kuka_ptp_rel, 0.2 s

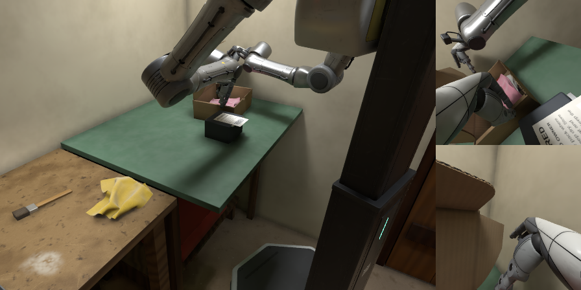R joints 18 4 -2 77 -26 -25 63, 768 -271 975, 63 23 -74, 73 -49 47, 71, tips 9 -9 133, 16 109 135, 7 47 80, -11 44 71. L joints 35 25 -69 100 27 -52 8, 535 -45 892, 14 5 -99, -37 93 -1, 0, tips 17 -40 134, 17 -60 135, 7 -48 74, -11 -45 65. Torso joints 915. Base. Camera -305 725 1350, 65 -58 -50, -65 -76 3

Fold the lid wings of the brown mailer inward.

R: PTP_REL {A1 0.19, A2 0.39, A3 -0.39, A4 0.01, A5 0.34, A6 -0.05, A7 -0.29}
R: GRIP(71.6)
